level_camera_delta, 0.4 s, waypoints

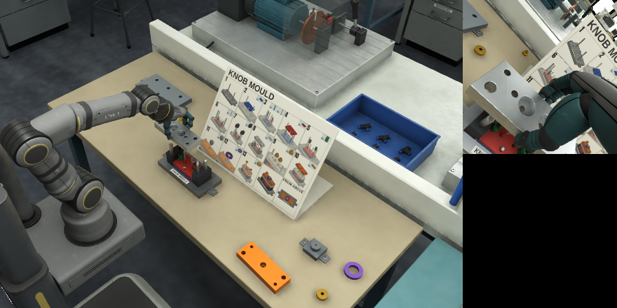R -155 984 1062, -1 100 1, 71 0 71, 50, tips 13 8 105, 18 70 105, 3 71 105. Base. Camera 1151, 0 71 70, 100 0 0

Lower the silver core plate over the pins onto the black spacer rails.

R527526481499501499486t503535491i500476495m500487497 B500500500
